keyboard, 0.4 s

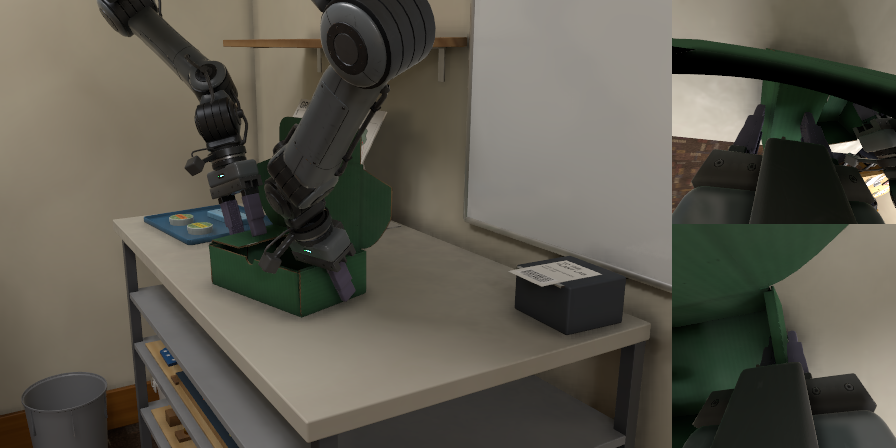R 4 400 1097, 33 88 34, 72 0 -70, 13. L -164 337 1231, 24 94 -23, 68 -34 -65, 53. Base. Camera 422, 0 25 97, 100 1 0

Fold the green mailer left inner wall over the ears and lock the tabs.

R> x9 L> d3 f15 w3 i4 j2 x6
